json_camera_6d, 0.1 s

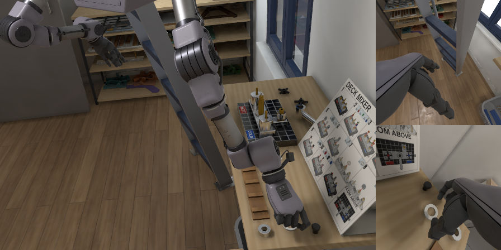R 291 278 1056, 10 82 56, 42 48 -77, 29, tips 16 16 110, 24 76 110, 5 43 74, -11 40 65, -27 38 59. L -298 -275 1627, 56 79 24, 5 25 -97, 96, tips 15 12 123, 26 -105 124, 5 -106 125, -16 -106 122, -40 -102 103. Base. Camera 867, -10 -83 -56
{"right": {"position": [0.291, 0.278, 1.056], "rotation": [0.902, -0.313, 0.298, 0.421, 0.479, -0.770], "gripper": 0.029, "thumb": [0.016, 0.016, 0.110], "index": [0.024, 0.076, 0.110], "middle": [0.005, 0.043, 0.074], "ring": [-0.011, 0.040, 0.065], "little": [-0.027, 0.038, 0.059]}, "left": {"position": [-0.298, -0.275, 1.627], "rotation": [0.827, -0.554, -0.098, 0.053, 0.251, -0.967], "gripper": 0.096, "thumb": [0.015, 0.012, 0.123], "index": [0.026, -0.105, 0.124], "middle": [0.005, -0.106, 0.125], "ring": [-0.016, -0.106, 0.122], "little": [-0.040, -0.102, 0.103]}, "base": [0.000, 0.000, 0.000]}

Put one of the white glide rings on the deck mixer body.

{"right": {"position": [0.291, 0.280, 1.056], "rotation": [0.905, -0.307, 0.295, 0.414, 0.476, -0.776], "gripper": 0.029, "thumb": [0.016, 0.016, 0.109], "index": [0.024, 0.078, 0.110], "middle": [0.005, 0.044, 0.074], "ring": [-0.011, 0.040, 0.066], "little": [-0.027, 0.038, 0.060]}, "left": {"position": [-0.298, -0.275, 1.627], "rotation": [0.827, -0.554, -0.098, 0.053, 0.251, -0.967], "gripper": 0.096, "thumb": [0.015, 0.012, 0.123], "index": [0.026, -0.105, 0.124], "middle": [0.005, -0.106, 0.125], "ring": [-0.016, -0.106, 0.122], "little": [-0.040, -0.102, 0.103]}, "base": [0.000, 0.000, 0.000]}
